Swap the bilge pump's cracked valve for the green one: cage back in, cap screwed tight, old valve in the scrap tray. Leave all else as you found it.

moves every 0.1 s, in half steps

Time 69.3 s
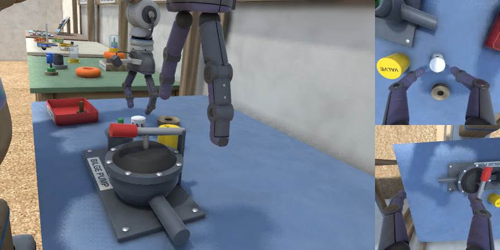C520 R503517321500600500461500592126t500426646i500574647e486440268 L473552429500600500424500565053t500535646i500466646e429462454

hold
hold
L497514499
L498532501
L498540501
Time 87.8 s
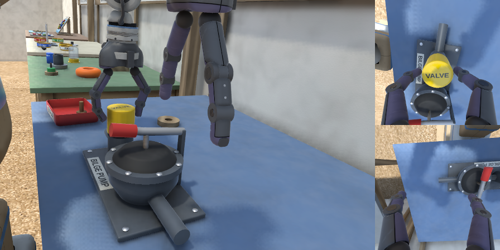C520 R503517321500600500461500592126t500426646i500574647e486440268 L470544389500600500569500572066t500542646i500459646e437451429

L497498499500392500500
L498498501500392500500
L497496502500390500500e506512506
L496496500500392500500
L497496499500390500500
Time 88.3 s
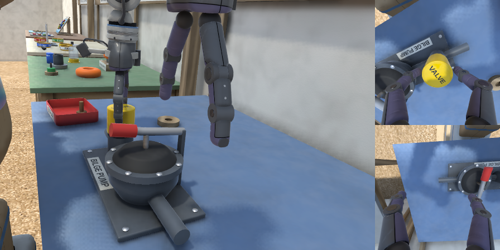C520 R503517321500600500461500592126t500426646i500574647e486440268 L470544390500600500479500598066t500542646i500459646e439455431

L497498499500390500500
L498498501500398500500e503506501
L498498501500436500500
L497498499500476500500
hold
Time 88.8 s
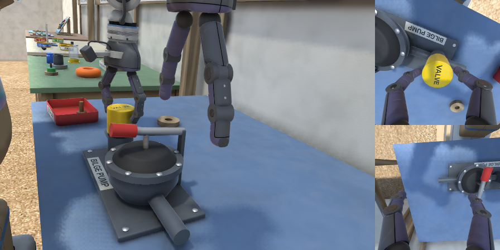C520 R503517321500600500461500592126t500426646i500574647e486440268 L470544389500600500421500561066t500542646i500459646e440457432

hold
Lt500495500i500505500
hold
Lt500495500i500505500
Lt500495500i500505500
Lt500495500i500505500
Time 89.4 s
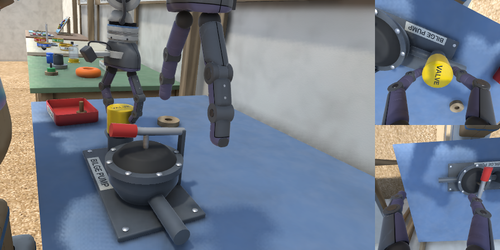C520 R503517321500600500461500592126t500426646i500574647e486440268 L470544389500600500421500561057t500537646i500463646e440457432

Lt500499500i500501500
Lt500486497i500520496
Lt500472491i500539486
L498498501500508500500t500462485i500551475
L497496499500544500500
L497496499500584500500t500462485i500551475
L497496499499606498500e492482491
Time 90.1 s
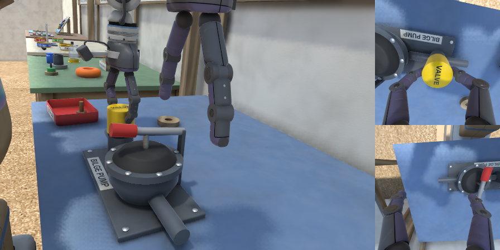C520 R503517321500600500461500592126t500426646i500574647e486440268 L470544389499600500435500576050t500534646i500466646e440456432

L497496499499612498500
L497496499500612500500
L497496499500612500500
L497496499500610500500e491484489
L497496499500608500500
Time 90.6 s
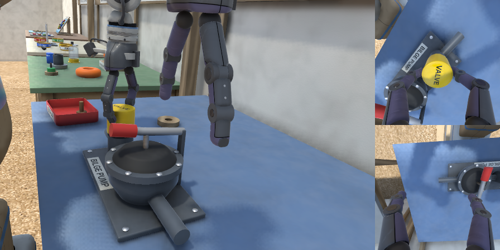C520 R503517321500600500461500592126t500426646i500574647e486440268 L470544390500600500538500592050t500534646i500466646e438452430

L497496499500610500500
L497496499500610500500
L497496499499612498500e492484486
L496496498499610498500
L496496498500608500500
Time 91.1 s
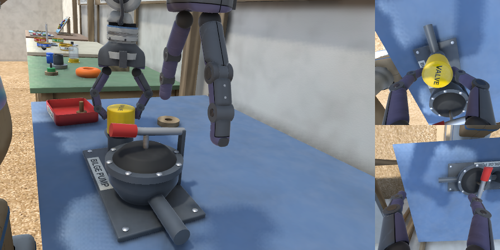C520 R503517321500600500461500592126t500426646i500574647e486440268 L470544390500600500598500518050t500534646i500467646e435448427

L496496498500610500500
L496496498500612500500e492486484
L496496498500612500500
L496496498500610500500
L494498499498612501500
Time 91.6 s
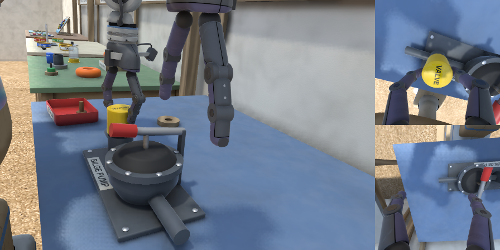C520 R503517321500600500461500592126t500426646i500574647e486440268 L470544390500600500576500435050t500534646i500466646e433444423

L496496500498610501500e491488482
L496496500500610500500
L494496499500612500500
L496498500500608500500
L496498500500610500500
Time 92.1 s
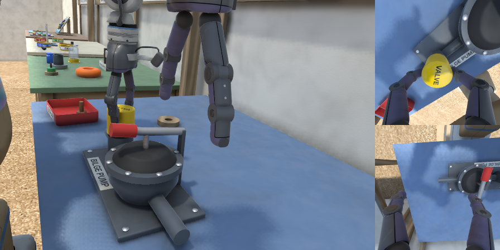C520 R503517321500600500461500592126t500426646i500574647e486440268 L470544389500600500475500403050t500533646i500466646e431441419

L496496500500602500500e501500497
L496496500500564500500
L497496502500526500500
hold
hold
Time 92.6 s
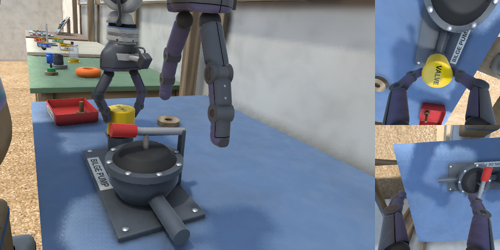C520 R503517321500600500461500592126t500426646i500574647e486440268 L470544389500600500432500426050t500533646i500466646e431441418

L497496502500498500500t500471490i500542483
L497496502500496500500t500490498i500516497
L497496502500494500500t500501500i500499500
L497496502500488500500t500503500i500497500
L496498500500452500500t500504500i500496500
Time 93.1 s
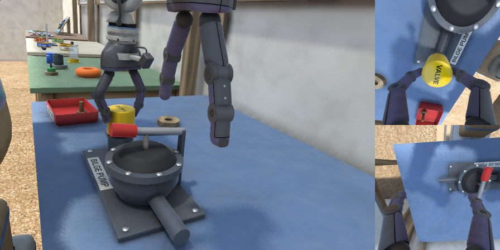C520 R503517321500600500461500592126t500426646i500574647e486440268 L470544390500600501439500421056t500537646i500463646e431441418

L497498499499414498500t500506500i500494500
L498498501499394498500i500494500
L498498501500390500500i500497500
L498498501500392500500t500501500e509512511
L497498499500392500500i500501500
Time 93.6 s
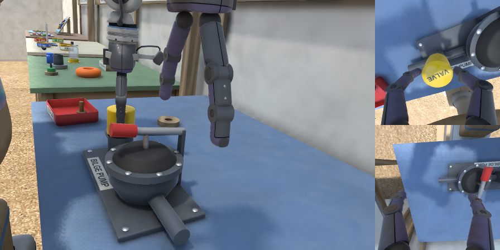C520 R503517321500600500461500592126t500426646i500574647e486440268 L470544390500600500530500404067t500542646i500458646e433444423

L497498499500392500500
L497498499500392500500
L496498500500392500500
L496498500500390500500e510512508
L498498501500392500500
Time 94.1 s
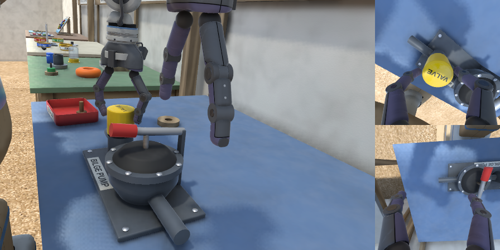C520 R503517321500600500461500592126t500426646i500574647e486440268 L470544389500600500593500463066t500542646i500459646e435448427

L498498501500392500500
L498498501500390500500
L497496499500392500500
L497496499501394502500e508512505
L498498501501392502500
